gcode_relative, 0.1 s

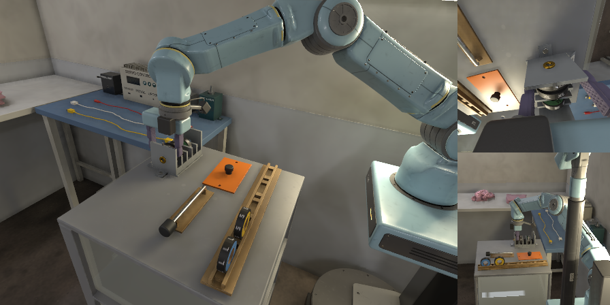R 651 306 62, 0 0 -100, 100 0 0, 64. Base. Camera 348 728 356, 33 -81 -49, -91 -41 8

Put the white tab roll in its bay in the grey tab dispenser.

G91 G1 X-2.2 Y0.6 Z11.2 A0.0 B0.1 C-1.5 S64.2
